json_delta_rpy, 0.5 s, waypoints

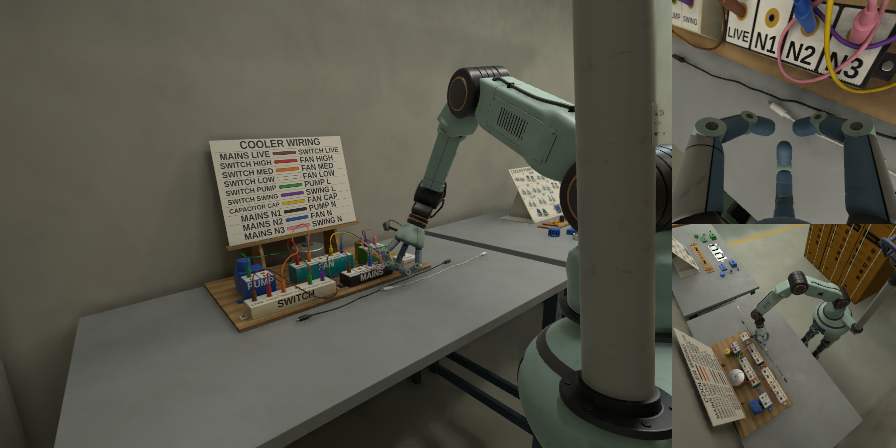R 541 -99 855, 11 46 -88, -20 -86 -48, 23, tips 0 -20 133, 16 10 133, -17 10 133. Base. Camera -175 567 1227, 82 -53 -22, -55 -83 -6

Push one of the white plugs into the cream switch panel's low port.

{"arm": {"position": {"x": 0.5, "y": 22.6, "z": -50.5}, "rotation": {"roll": 0.0, "pitch": 0.0, "yaw": 3.2}, "thumb": {"thumb_x": 0.0, "thumb_y": 0.2, "thumb_z": -0.1}, "index": {"index_x": -0.2, "index_y": 0.0, "index_z": 0.0}, "middle": {"middle_x": 0.1, "middle_y": -0.1, "middle_z": 0.1}}, "base": {"forward": -0.1, "left": -0.1, "turn_left": 0.0}}
